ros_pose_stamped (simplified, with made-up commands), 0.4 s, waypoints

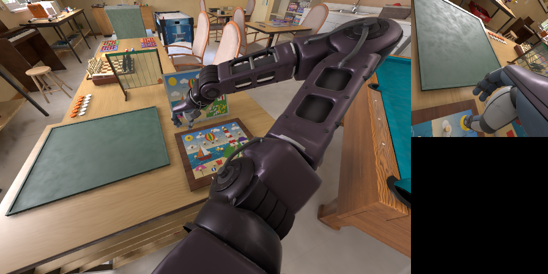R 336 -345 172, 1 0 -100, 100 7 1, 31, tips 12 17 105, 20 62 105, 5 61 105, -8 34 55, -18 33 50. Base. Head -60 48. Camera 89 -71 511, 34 -58 -74, -87 -50 0
pose: {position: {x: 0.3361, y: -0.3447, z: 0.1723}, orientation: {x: 0.683, y: 0.730, z: 0.000, w: 0.003}}
gripper: {position: 0.0315}
thumb: {thumb_x: 0.0124, thumb_y: 0.0171, thumb_z: 0.1047}
index: {index_x: 0.0204, index_y: 0.0615, index_z: 0.1053}
middle: {middle_x: 0.0049, middle_y: 0.0608, middle_z: 0.1054}
ring: {ring_x: -0.0081, ring_y: 0.0337, ring_z: 0.0552}
little: {little_x: -0.0177, little_y: 0.0329, little_z: 0.0502}
base: {forward: 0.0000, left: 0.0000, turn_left: 0.000}
head: {pan: -1.047, tilt: 0.836}

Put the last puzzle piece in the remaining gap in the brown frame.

finished: true
